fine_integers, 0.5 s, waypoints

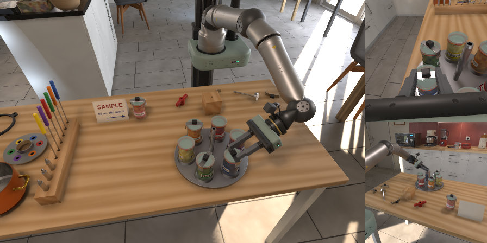R 774 -102 120, 15 -85 -50, -98 -17 0, 34. Base. Camera 1168 -326 667, -71 10 -70, 15 99 -2
77360,-10211,12041,17456,-14643,10049,3375,0,0,0

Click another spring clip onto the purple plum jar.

75032,-7752,15950,16942,-16314,8594,3748,0,-60,0
